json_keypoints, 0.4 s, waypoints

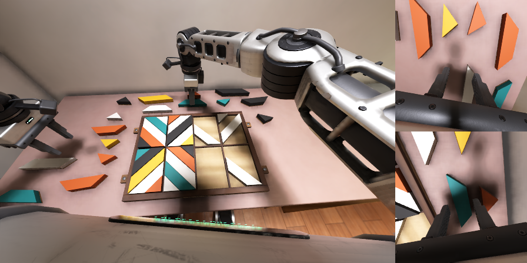R 545 59 42, 0 0 -100, 100 9 0, 45. L 276 417 80, 0 -1 -100, -100 1 -1, 45. Base. Head 4 55. Camera 112 5 415, 57 4 -82, 7 -100 0
{"right": {"points": [544.8, 58.6, 162.0, 512.6, 55.6, 42.0, 577.5, 61.5, 42.1]}, "left": {"points": [275.6, 418.2, 200.0, 243.9, 417.3, 79.8, 308.5, 416.7, 80.1]}, "base": [0.0, 0.0, 0.000], "head": [0.070, 0.959]}

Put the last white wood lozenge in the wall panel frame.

{"right": {"points": [545.3, 58.6, 162.0, 513.7, 55.6, 42.0, 577.6, 61.4, 42.1]}, "left": {"points": [239.9, 493.6, 172.4, 207.8, 489.9, 52.4, 272.0, 496.6, 52.4]}, "base": [-0.1, 0.0, 0.000], "head": [0.064, 0.945]}
